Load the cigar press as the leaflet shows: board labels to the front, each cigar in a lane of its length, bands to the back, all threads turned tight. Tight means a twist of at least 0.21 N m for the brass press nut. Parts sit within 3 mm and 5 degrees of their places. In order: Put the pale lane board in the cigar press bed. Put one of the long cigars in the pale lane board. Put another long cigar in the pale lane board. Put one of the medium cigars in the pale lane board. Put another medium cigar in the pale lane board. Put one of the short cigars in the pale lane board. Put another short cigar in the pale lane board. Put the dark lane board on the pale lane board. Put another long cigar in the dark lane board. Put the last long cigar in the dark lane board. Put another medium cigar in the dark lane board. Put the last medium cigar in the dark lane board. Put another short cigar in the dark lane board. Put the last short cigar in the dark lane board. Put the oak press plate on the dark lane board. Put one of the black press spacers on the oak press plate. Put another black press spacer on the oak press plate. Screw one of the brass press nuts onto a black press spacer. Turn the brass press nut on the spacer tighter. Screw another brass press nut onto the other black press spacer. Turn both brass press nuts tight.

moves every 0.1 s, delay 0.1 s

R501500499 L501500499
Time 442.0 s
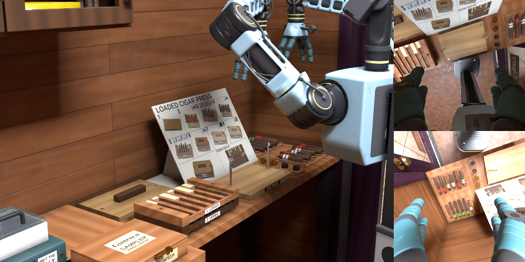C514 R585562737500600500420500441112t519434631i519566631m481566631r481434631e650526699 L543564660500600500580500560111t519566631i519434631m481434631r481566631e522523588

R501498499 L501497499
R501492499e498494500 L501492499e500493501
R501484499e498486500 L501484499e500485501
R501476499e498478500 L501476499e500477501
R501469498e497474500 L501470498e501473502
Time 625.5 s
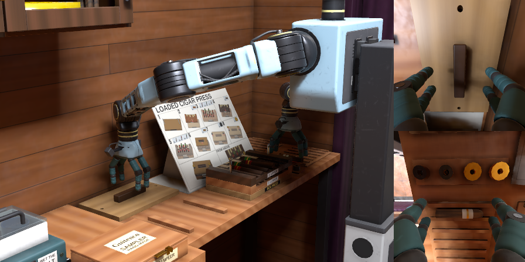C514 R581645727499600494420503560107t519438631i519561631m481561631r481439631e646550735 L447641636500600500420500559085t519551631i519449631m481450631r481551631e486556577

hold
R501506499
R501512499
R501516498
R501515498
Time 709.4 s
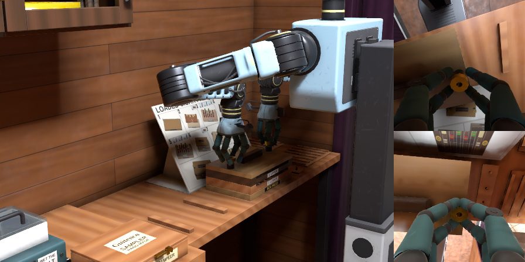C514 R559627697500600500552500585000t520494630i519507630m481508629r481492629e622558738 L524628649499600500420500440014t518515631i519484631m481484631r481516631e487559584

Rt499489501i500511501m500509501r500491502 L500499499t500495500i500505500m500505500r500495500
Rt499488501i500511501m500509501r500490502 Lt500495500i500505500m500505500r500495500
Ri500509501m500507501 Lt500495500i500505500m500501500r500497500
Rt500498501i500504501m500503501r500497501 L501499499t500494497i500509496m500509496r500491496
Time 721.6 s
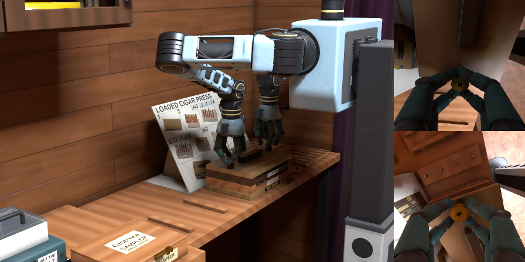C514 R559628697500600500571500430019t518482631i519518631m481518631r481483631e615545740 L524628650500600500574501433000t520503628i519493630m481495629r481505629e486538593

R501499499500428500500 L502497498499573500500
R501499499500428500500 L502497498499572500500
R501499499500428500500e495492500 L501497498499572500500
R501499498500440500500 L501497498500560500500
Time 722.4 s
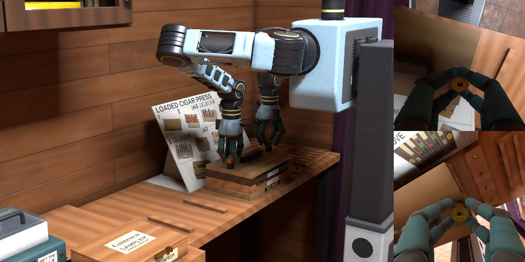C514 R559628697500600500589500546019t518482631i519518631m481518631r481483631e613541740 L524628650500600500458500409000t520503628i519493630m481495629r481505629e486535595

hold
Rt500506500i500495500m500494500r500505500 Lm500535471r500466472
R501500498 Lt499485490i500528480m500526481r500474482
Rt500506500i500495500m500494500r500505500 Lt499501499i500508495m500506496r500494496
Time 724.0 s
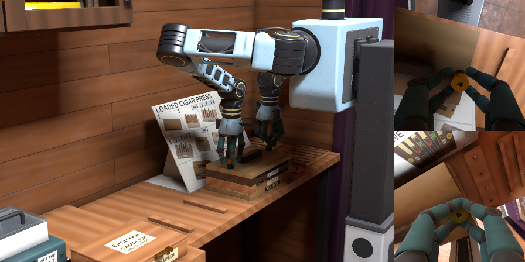C514 R559628697501600500591499541000t520500626i519506630m481505629r481494630e613541740 L524628650500600500464500407019t518518631i519482631m481482631r481518631e486535595

R499498498501562501500e503506500 L500500498501437500500
R499498498501570501500i500462468 L500500498501430500500
R500498498501572501500 L500499498501428500500
R500498498501573500500i500461467e501505500 L500500499500428500500
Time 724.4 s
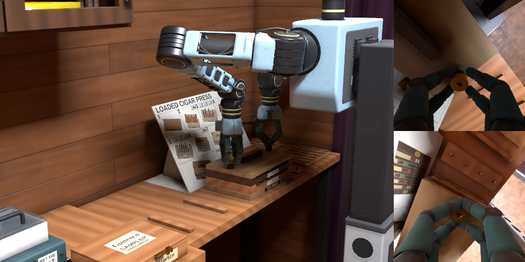C514 R559628697500600500595500469000t520500626i519507631m481505629r481494630e614544740 L524628649500600500536500407019t518518631i519482631m481483631r481518631e486537594

R500498498501573500500 L500500498500427500500
R500498499501573500500 L500500499501427500500e499507496
R500498499500572501500 L501499498501427500500
R500498499500572500500m500464470 L501499498501428500500
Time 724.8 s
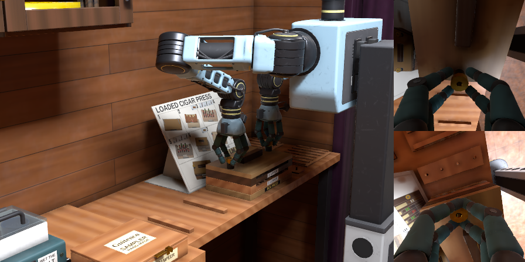C514 R559628697500600500541500409000t520500626i519507631m481505629r481494630e616546740 L524628649500600500593500464019t518518631i519482631m481483631r481518631e485540592

R501498499500572500500 L501500498500428500500
R501498499501572500500e502507499 L501500499500428500500
R501498499501573500500 L500500499500427500500
R501498498500573500500 L501499499501427500500
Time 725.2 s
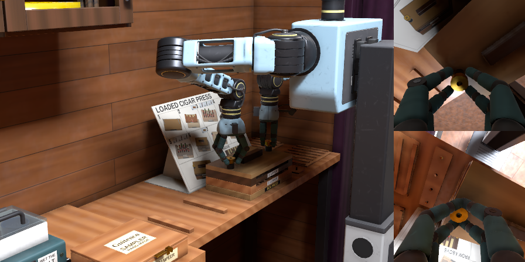C514 R559628697500600501461501408000t520500626i519507631m481505629r481494630e617549740 L524628649500600500590500544019t518518631i519482631m481483631r481518631e485543590

R501498498500573500500e502504500 L501500498501427500500
R501498498500572500500 L501500499500428500500
R501498498500572500500 L501500498500428500500e501510498
R501498498500572500500 L501499498500428500500
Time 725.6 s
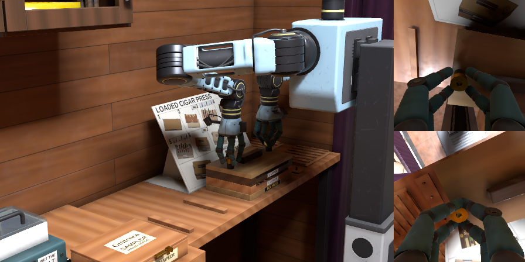C514 R559628697500600500406501466000t520500626i519507631m481505629r481494630e618551739 L524628650500600500528500596019t518518631i519482631m481483631r481518631e485547588

R501498498500572501500 L501499498500427501500
R501498498500572500500 L501499498500427500500
R501498497500572500500e502506499 L500500498500427500500
R501498497500572500500 L500500499501428500500
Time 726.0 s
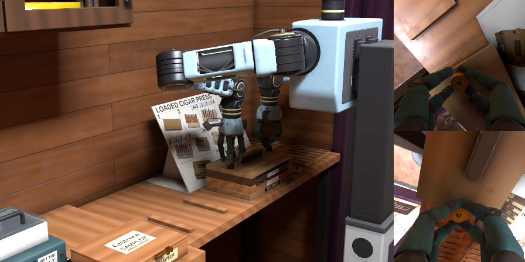C514 R559628697501600500411500546000t520500626i519507631m481505629r481494630e619554739 L524628649500600500447500585019t518518631i519482631m481483631r481518631e485551587

R501498497500572501500 L500500499501428500500e502510497
R501498497501573501500 L501500498500428500500
R501498497501573500500 L501499498500427500500
R500498497500573500500 L501500498500427500500
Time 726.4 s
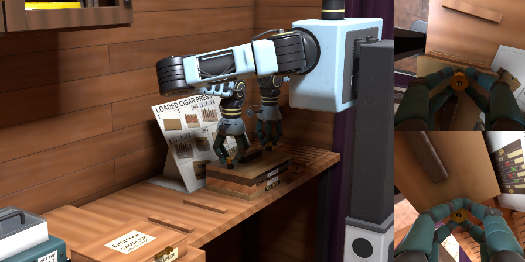C514 R559628697500600501474499597000t520500626i519507631m481505629r481494630e620556738 L524628649500600500402500519019t518518631i519482631m481483631r481518631e486555585

R500498497500572501500e502505499 L500500498501427500500
R500498497500568501500 L500500498501431500500
R500498497500549501500 L500500498500451500500
R500498497500527500500 L500500498500473500500
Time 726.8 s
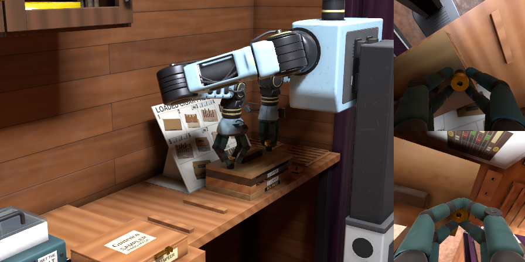C514 R559628697500600500548500588000t520500626i519507631m481505629r481494630e621558738 L524628649500600500416500445019t518518631i519482631m481483631r481518631e487560584

hold
hold
hold
hold
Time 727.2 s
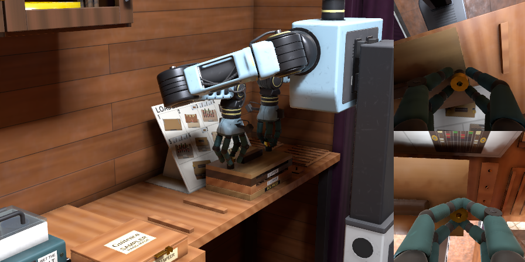C514 R559628697501600500556499583000t520500626i519507631m481505629r481494630e621558738 L524628649500600500421500438019t518518631i519482631m481483631r481518631e487560584

hold
hold
L501499498
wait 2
Rt499515490i500464470m500467474r500535471 Lt500494500i500505500m500506500r500494500
Rt499503498i500479486m500483489r500519487
Rt499488504i500501498m500504500r500497499 Lt500494500i500505500m500506500r500494500
Rt499482506i500511501m500513502r500489501 L500500498t500494500i500505500m500506500r500494500
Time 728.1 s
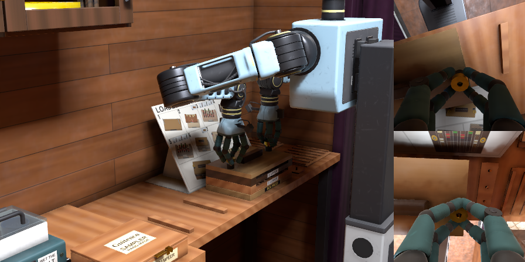C514 R559628697501600500556499583000t521498626i519506630m481506629r481493630e621558738 L524628650500600500421500438010t518513632i519486631m481488631r481513632e487560584

Rt499482505i500513501m500514502r500488501 Lt500499499i500505500m500506499r500499499
Rt498485503i500513501m500514502r500488501 Li500505500m500501499r500500499
Rt498496501i500509500m500507501r500494500 Li500505500
Rt499501500i500502500m500501500r500499500 Li500506500
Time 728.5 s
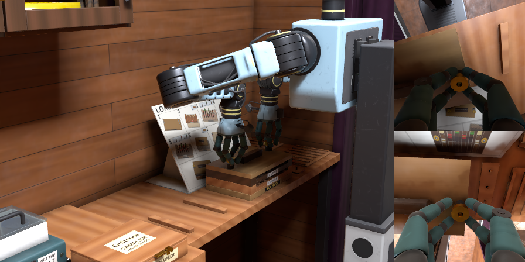C514 R559628696501600500555500583025t519479631i519520631m481520631r481481631e621558738 L524628649500600500421500438005t518512631i519490632m481488631r481513631e487560584

Ri500498500m500498500r500502500 Lt500495498i500508496m500509496r500492497
Lt500484493i500523486m500525487r500475488
Ri500497500m500498500 Lt500479488i500531478m500533479r500468480
Lt500480488i500532476m500534477r500467478
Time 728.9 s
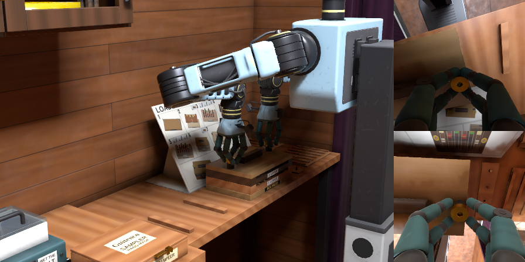C514 R559628697501600500555500583020t518482631i519519631m481518631r481482631e621558738 L524628650500600500421500438000t519507629i519494630m481494629r481508630e487560584

R501499499500488500500i500499500 L501498498500512500500t499479487i500535473m500534474r500466475e498494501
R501499498500466500500 L501498497500534500500t499477485i500537468m500536470r500464471
R500499498500445500500 L500498497500555500500
R500499498500433500500 L500498497500568500500
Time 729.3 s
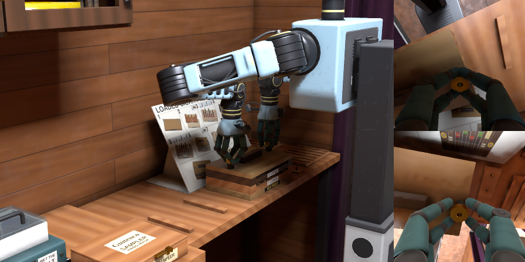C514 R559628697501600500528500596020t518482631i519518631m481518631r481482631e621557738 L524628650500600500407500464000t520505628i519495630m481496629r481507629e487558584

R500499498500429500500e496492502 L500498497500572500500e497484506
R501499498500428500500 L500498498500573500500
R500500498500428500500 L500498498500573500500
R500500499500428500500e496492502 L499498498500573501500t499483489i500535470
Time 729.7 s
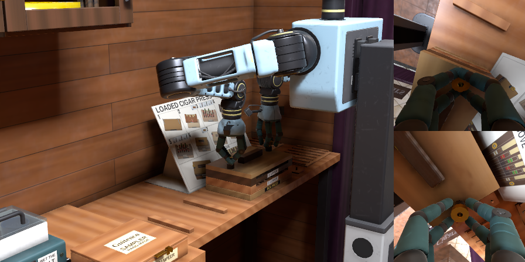C514 R559628697500600500450500586019t518482631i519518631m481518631r481482631e620555738 L524628649500600500410500543000t520501625i519495630m481497629r481507629e486554586

R500499499500428500500 L499498499500573501500i500537469r500463471
R500499499500428499500 L499498499500573501500t498483489i500537468
R500499499500428499500 L499498499500573500500e499486506
R500500499500428499500 L500498500500573500500
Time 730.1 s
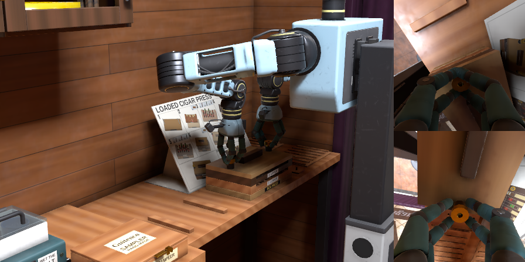C514 R559628697500600501402500522019t518482631i519518631m481518631r481482631e619553739 L524628649500600500471500596000t520501625i519494631m481497629r481507629e485550587

R501500499500427500500e495491501 L500498500500573500500
R501500499500427500500 L501498500500573500500
R501499499500427500500 L501498500500573500500
R501499499500428499500 L501498500500572500500e500487506
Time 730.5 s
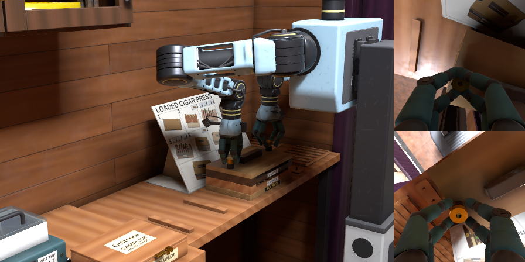C514 R559628696500600501418500442019t518482631i519518631m481518631r481482631e618550739 L524628649500600500552500586000t520500625i519494631m481497629r481507629e485546589

R501499500500428499500 L501498499500572500500
R501499500500428499500e494491501 L502498499500572500500i500539466
R501499500500428500500 L502498499500573500500
R501499499500428500500 L502498499500573500500
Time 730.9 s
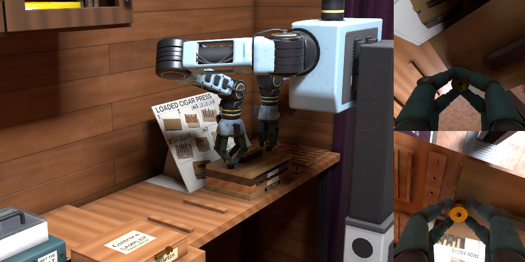C514 R559628697500600500487500401019t518482631i519518631m481518631r481482631e616548740 L524628649500600500598500520000t520500625i519494631m481497629r481507629e485542591

R502500498500428500500e494492500 L502498499500573500500
R502500498500428500500 L502498498500573500500
R502499499500427500500 L503498498499573500500
R501499499500427500500 L503498498499573500500e502488507
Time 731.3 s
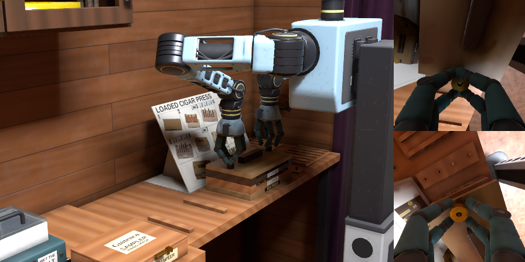C514 R559628697500600500564500423019t518482631i519518631m481518631r481482631e615545740 L524628650500600501581501441000t520500625i519495630m481496629r481507629e485539592

R501499498500427500500 L502498498499572500500i500538467
R501499498500428500500e493490500 L502498497500572500500
R502499498501428500500 L502498497500572500500
R501499499501428500500 L502498497500573500500
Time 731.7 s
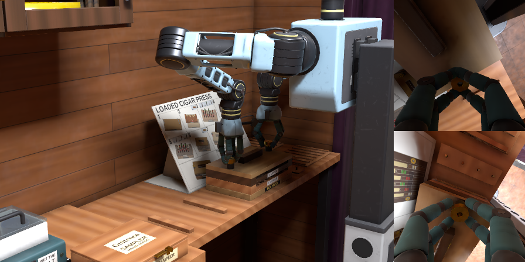C514 R559628697500600500600500495019t518482631i519518631m481518631r481482631e614542740 L524628650500600501512501401000t520500625i519494631m481496629r481507629e486536594

R501499498500440500500 L502498497499561501500
R501499499500462500500 L501498497499538501500
R501499498
L501498497500505500500
